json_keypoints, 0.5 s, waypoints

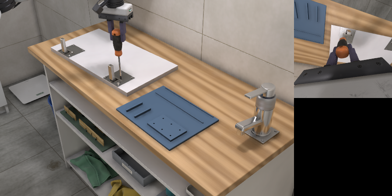R 787 236 202, 0 0 -100, -73 68 -1, 31. Camera 481 -944 778, 27 78 -57, 94 -35 -4
{"arm": {"points": [787.0, 236.1, 322.2, 806.1, 218.0, 202.3, 768.8, 253.0, 202.0]}}

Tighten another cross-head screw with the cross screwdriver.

{"arm": {"points": [783.0, 237.6, 320.4, 804.2, 241.6, 200.6, 763.3, 233.5, 200.3]}}
